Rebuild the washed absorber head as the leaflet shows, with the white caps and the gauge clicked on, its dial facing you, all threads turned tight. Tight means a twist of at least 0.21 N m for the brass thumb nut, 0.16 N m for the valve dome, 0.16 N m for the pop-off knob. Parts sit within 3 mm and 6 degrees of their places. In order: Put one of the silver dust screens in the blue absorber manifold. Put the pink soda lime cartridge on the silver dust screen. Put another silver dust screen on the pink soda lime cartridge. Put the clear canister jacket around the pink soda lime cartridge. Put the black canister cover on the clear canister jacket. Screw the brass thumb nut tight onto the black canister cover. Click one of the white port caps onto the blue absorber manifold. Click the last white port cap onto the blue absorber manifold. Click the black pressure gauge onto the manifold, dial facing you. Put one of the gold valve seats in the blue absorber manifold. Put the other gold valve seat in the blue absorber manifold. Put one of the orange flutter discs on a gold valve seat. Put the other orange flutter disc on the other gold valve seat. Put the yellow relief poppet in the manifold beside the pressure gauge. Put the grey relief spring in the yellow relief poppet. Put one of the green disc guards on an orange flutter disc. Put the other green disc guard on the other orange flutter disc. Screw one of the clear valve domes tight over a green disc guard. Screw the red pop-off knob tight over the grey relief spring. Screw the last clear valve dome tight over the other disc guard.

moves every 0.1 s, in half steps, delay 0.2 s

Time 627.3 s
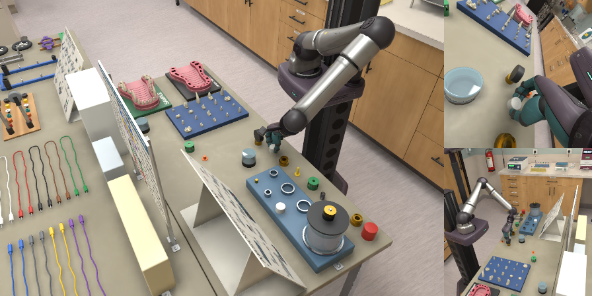C542 R536722497500600500470500595022t515527624i524565625m506564625r490540563l479540556e607612500

R501474503m500491497r500500497l500500498
Rt501515496i499493498m500493497l500500498
Rt501512497i499494499m500494498r500501497l500501498
R499496502l500501498
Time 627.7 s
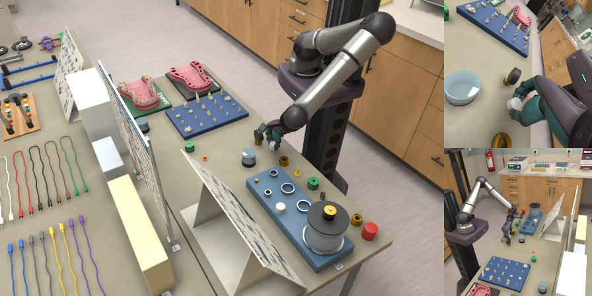C542 R536718497500600500470500595022t515527624i524565625m506563625r491540559l479540553e608610502

Rr499501498
Rr499501499l500501499
hold
R499488497500496500500
R498470493500492500500r500502499
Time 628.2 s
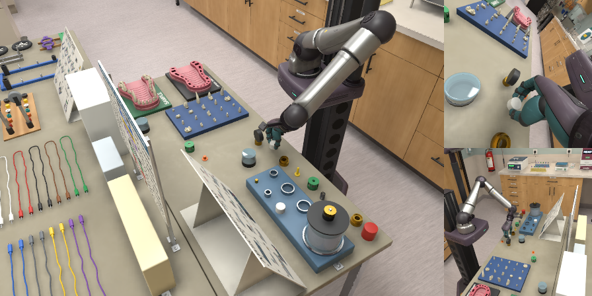C542 R536718497500600500470500595023t516527624i524565626m506563625r490542557l478542551e608610502

R496454473500484500500
R491444447500476500500
R485448417500468500500
R480458393500462500500e497510492
